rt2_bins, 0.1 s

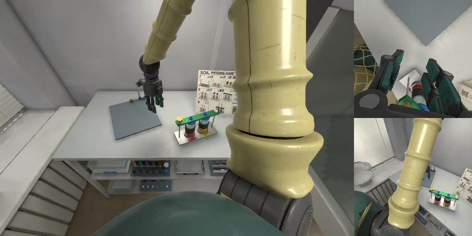R 635 -324 213, -1 0 -100, 27 -96 -1, 46. Head -39 45. Camera 113 -51 705, 55 -44 -71, -63 -78 0

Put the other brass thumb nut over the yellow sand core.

0 146 134 123 128 129 120 150 128 128
